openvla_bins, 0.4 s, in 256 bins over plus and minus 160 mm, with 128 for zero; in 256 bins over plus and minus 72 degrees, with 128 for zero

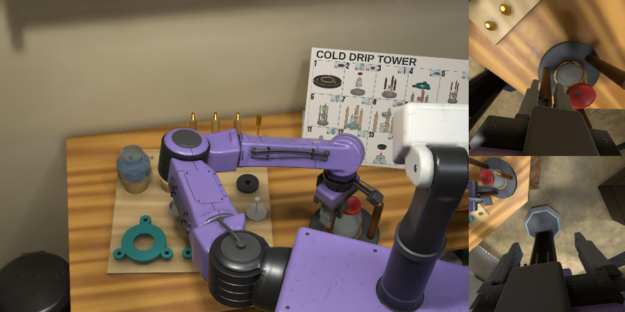R 424 81 1247, -2 67 74, 96 22 -17, 94. L 221 137 1574, -2 67 74, 72 -51 48, 29. Base. Camera 1377, 2 -67 -74

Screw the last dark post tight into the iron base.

128 128 128 128 128 128 255 128 128 128 128 128 128 35 128 128 128
